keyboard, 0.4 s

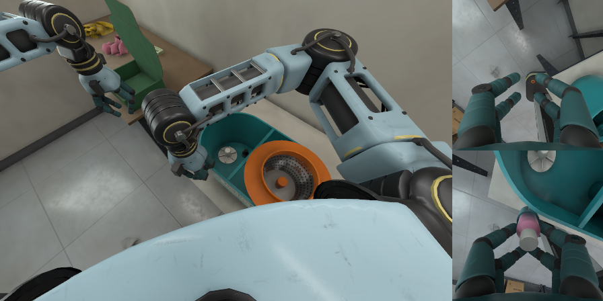R -87 405 154, 0 100 -1, 95 -1 -31, 28, tips 19 -21 131, 19 23 132, -19 7 126, -19 -6 126. L -329 362 352, 0 100 0, 96 0 28, 22, tips 19 19 131, 19 -19 131, -19 -19 131, -19 19 131. Base. Camera 612, 0 88 48, 100 0 0

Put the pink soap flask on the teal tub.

R> f1 w1 x13 thumb 0 -15 4 index 2 24 8 middle 0 5 2 ring 0 -5 3
